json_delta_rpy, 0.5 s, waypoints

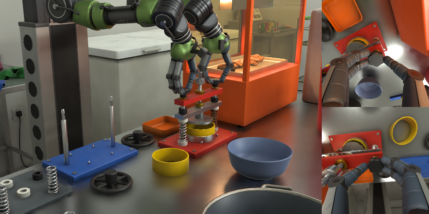R 571 -27 200, 1 -1 -100, -1 -100 1, 28, tips 0 -24 145, 12 20 146, -12 21 146. L 569 142 198, 0 -1 -100, 50 86 -1, 27, tips 0 25 144, 12 -19 146, -12 -19 145. Base. Camera 1282 -932 488, -63 72 -29, 75 66 0

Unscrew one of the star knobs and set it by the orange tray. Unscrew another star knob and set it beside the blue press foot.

{"right": {"position": {"x": -0.8, "y": -0.7, "z": 0.3}, "rotation": {"roll": 0.6, "pitch": 0.4, "yaw": 42.2}, "grip": 0.10, "thumb": {"thumb_x": 0.0, "thumb_y": 14.5, "thumb_z": -4.9}, "index": {"index_x": 0.0, "index_y": -11.5, "index_z": -4.0}, "middle": {"middle_x": 0.0, "middle_y": -10.4, "middle_z": -3.1}}, "left": {"position": {"x": -0.7, "y": 1.0, "z": 1.0}, "rotation": {"roll": 0.6, "pitch": 0.3, "yaw": 41.8}, "grip": 0.11, "thumb": {"thumb_x": 0.0, "thumb_y": -14.1, "thumb_z": -4.4}, "index": {"index_x": 0.0, "index_y": 10.9, "index_z": -4.1}, "middle": {"middle_x": 0.0, "middle_y": 9.2, "middle_z": -2.9}}, "base": {"forward": 0.0, "left": -0.1, "turn_left": 0.0}}
